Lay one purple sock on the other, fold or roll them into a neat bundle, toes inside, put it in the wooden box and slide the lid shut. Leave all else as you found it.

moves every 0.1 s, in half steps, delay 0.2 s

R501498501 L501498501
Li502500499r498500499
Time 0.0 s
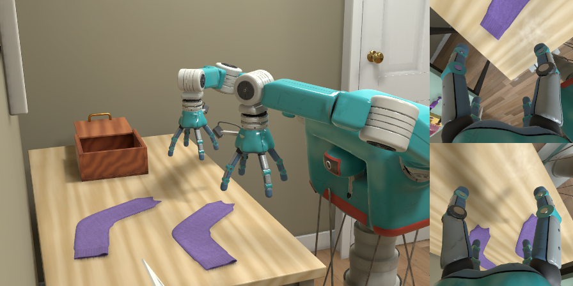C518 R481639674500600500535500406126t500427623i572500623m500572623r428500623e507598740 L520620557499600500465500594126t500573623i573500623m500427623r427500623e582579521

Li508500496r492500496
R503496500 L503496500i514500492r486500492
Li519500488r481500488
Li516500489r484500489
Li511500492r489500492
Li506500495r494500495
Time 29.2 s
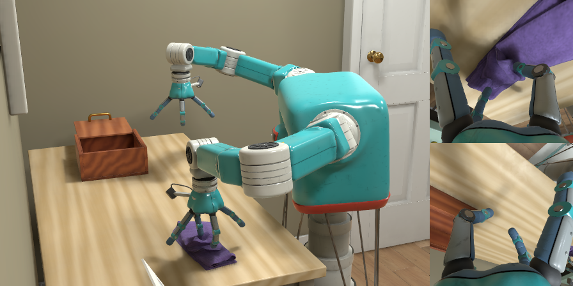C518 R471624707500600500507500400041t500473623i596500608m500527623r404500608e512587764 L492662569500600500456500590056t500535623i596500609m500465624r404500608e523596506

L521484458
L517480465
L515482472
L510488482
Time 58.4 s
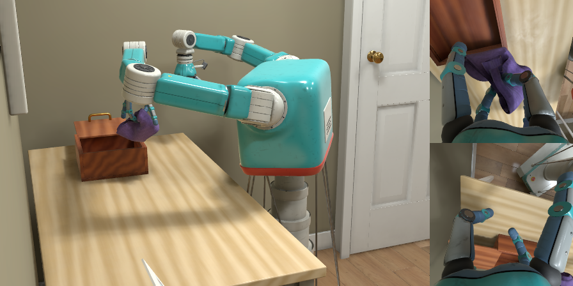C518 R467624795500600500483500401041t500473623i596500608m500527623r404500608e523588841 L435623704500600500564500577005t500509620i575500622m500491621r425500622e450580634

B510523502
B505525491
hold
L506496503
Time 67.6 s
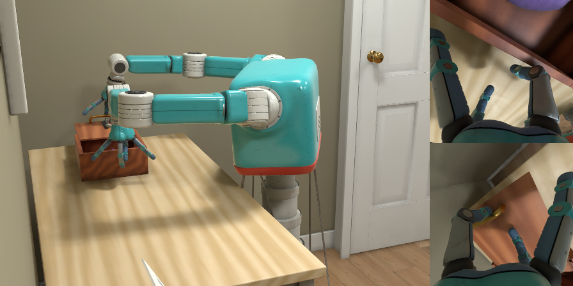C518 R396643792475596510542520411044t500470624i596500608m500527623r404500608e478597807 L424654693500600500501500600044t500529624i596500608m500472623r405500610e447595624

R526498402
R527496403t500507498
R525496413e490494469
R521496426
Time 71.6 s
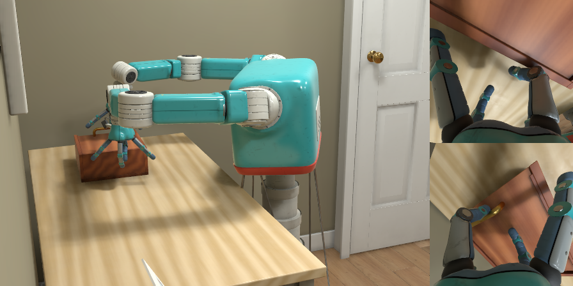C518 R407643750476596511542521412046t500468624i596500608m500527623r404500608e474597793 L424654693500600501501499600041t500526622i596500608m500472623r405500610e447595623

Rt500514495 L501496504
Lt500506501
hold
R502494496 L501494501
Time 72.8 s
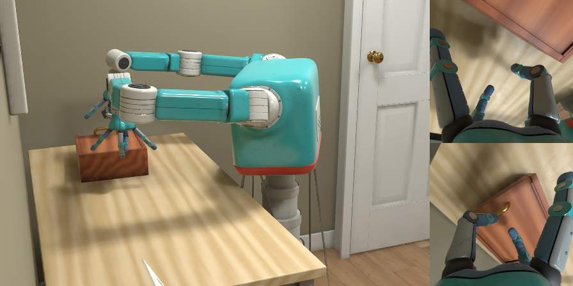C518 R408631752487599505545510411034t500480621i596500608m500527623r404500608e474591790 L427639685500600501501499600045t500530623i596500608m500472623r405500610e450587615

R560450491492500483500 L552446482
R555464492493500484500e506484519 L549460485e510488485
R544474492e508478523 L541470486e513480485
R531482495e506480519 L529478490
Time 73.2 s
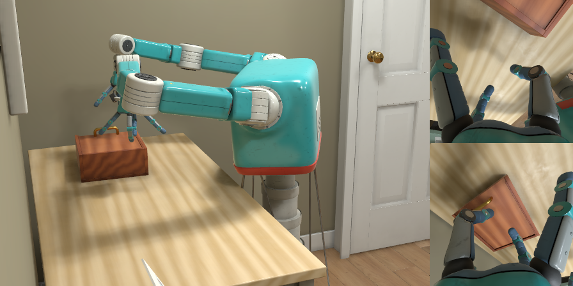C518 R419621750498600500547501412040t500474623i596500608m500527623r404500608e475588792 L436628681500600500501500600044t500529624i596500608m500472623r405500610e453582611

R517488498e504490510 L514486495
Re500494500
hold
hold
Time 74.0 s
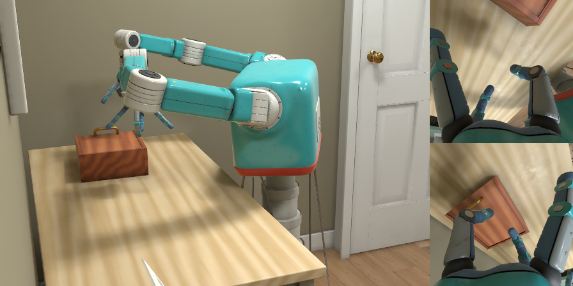C518 R424618750500600499547499412040t500473623i596500608m500527623r404500608e476583796 L440625679500600500501500600044t500529624i596500608m500472623r405500610e455579608

hold
hold
hold
hold
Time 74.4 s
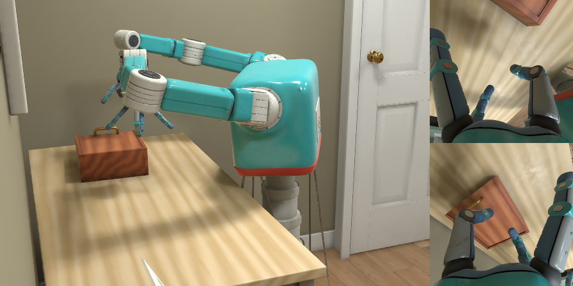C518 R424618750500600499547499412040t500473623i596500608m500527623r404500608e476583796 L440625679500600500501500600044t500529624i596500608m500472623r405500610e455579608

hold
hold
hold
hold
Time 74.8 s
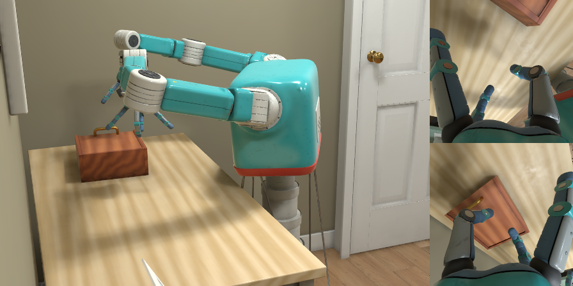C518 R424618750500600499547499412040t500473623i596500608m500527623r404500608e476584796 L440625679500600500501500600044t500529624i596500608m500472623r405500610e455579608

hold
hold
hold
hold
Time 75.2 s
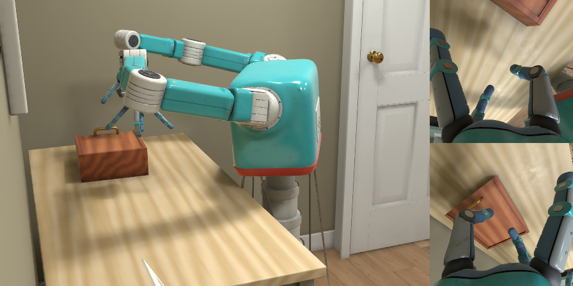C518 R424618750500600499547499412040t500473623i596500608m500527623r404500608e476584796 L440625679500600500501500600044t500529624i596500608m500472623r405500610e455579608

done
